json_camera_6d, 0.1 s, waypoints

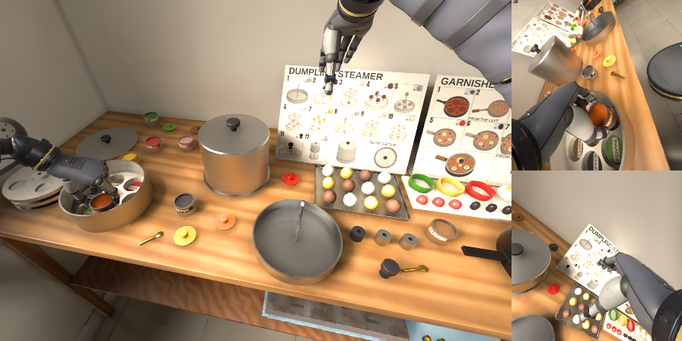R 147 -193 478, 0 74 68, 15 -67 73, 96, tips 15 -12 123, 21 106 124, 4 106 125, -13 107 122, -28 104 102. L -379 76 573, -1 73 68, -99 10 -12, 32, tips 15 -14 124, 15 -77 125, 6 -45 63, -10 -42 56, -22 -42 51. Base. Head 8 43. Camera 1376, 0 -74 -68
{"right": {"position": [0.147, -0.193, 0.478], "rotation": [-0.989, -0.099, 0.108, 0.146, -0.670, 0.728], "gripper": 0.096, "thumb": [0.015, -0.012, 0.123], "index": [0.021, 0.106, 0.124], "middle": [0.004, 0.106, 0.125], "ring": [-0.013, 0.107, 0.122], "little": [-0.028, 0.104, 0.102]}, "left": {"position": [-0.379, 0.076, 0.573], "rotation": [0.153, 0.672, -0.725, -0.988, 0.100, -0.116], "gripper": 0.032, "thumb": [0.015, -0.014, 0.124], "index": [0.015, -0.077, 0.125], "middle": [0.006, -0.045, 0.063], "ring": [-0.010, -0.042, 0.056], "little": [-0.022, -0.042, 0.051]}, "base": [0.000, 0.000, 0.000], "head": [0.147, 0.744]}

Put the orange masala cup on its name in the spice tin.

{"right": {"position": [0.147, -0.193, 0.478], "rotation": [-0.989, -0.099, 0.107, 0.146, -0.670, 0.728], "gripper": 0.096, "thumb": [0.015, -0.012, 0.123], "index": [0.021, 0.106, 0.124], "middle": [0.004, 0.106, 0.125], "ring": [-0.013, 0.107, 0.122], "little": [-0.028, 0.104, 0.102]}, "left": {"position": [-0.379, 0.086, 0.578], "rotation": [0.155, 0.668, -0.728, -0.988, 0.105, -0.113], "gripper": 0.017, "thumb": [0.016, -0.038, 0.119], "index": [0.018, -0.053, 0.120], "middle": [0.006, -0.045, 0.063], "ring": [-0.011, -0.043, 0.056], "little": [-0.021, -0.041, 0.052]}, "base": [0.000, 0.000, 0.000], "head": [0.147, 0.744]}
